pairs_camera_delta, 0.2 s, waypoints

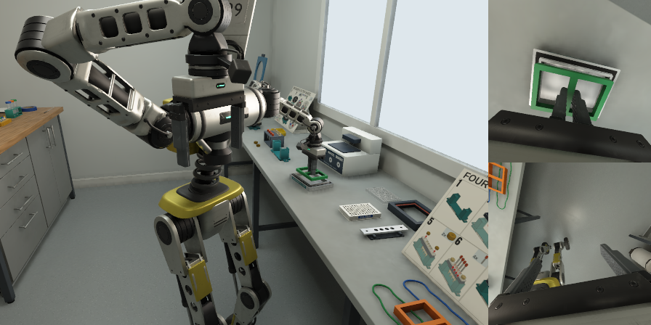R -53 -22 545, 0 94 35, -67 26 -70, 110. L 299 40 1446, -1 94 35, -38 -33 86, 11. Base. Camera 604, 0 -94 -35

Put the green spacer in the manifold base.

R: position x=+0 y=+0 z=+0 | L: position x=+0 y=+0 z=+0 rotation rx=+0.0 ry=+0.4 rz=+0.0 grip=-4 | base forward=+0 left=+0 turn_left=+0.0
